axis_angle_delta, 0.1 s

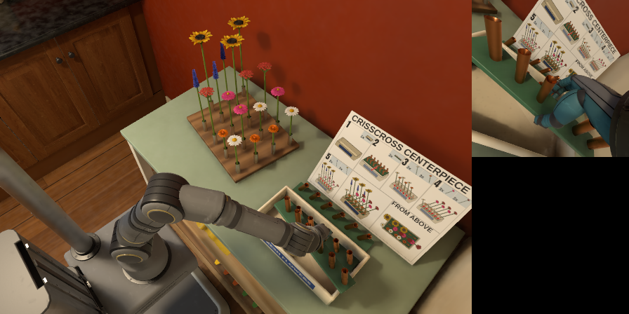R 447 -308 112, -1 2 -100, 98 -18 -1, 46, tips 13 11 105, 18 69 105, 4 70 105. Base. Camera 55 -422 1017, 38 44 -81, 75 -67 -1

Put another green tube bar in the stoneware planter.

position: -0.7 1.4 -0.9; rotation: 0.00 0.00 1.00 7.0; gripper: 3.1; thumb: 0.2 3.1 -0.8; index: -0.1 -2.1 -0.4; middle: 0.1 -1.2 -0.2
